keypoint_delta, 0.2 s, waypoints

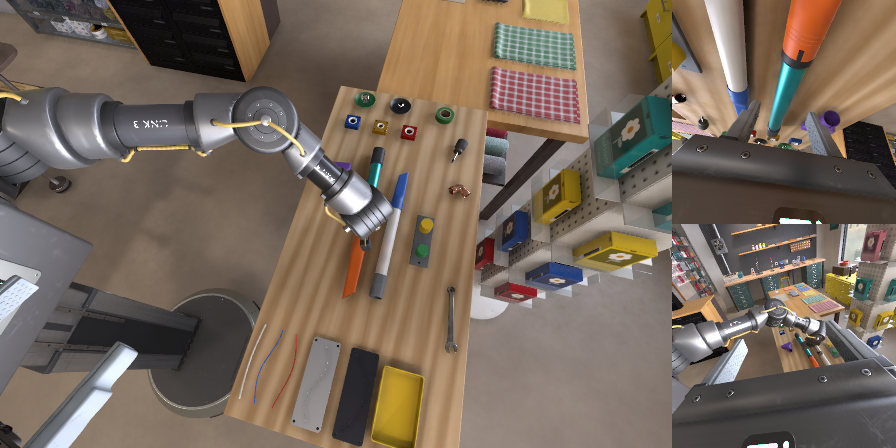R -227 251 27, 44 19 88, 89 -4 -45, 110. L 68 762 398, 12 85 52, -97 0 22, 64. Camera 1697, -2 91 41, 100 2 0

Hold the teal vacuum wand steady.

R500500500 L500504500
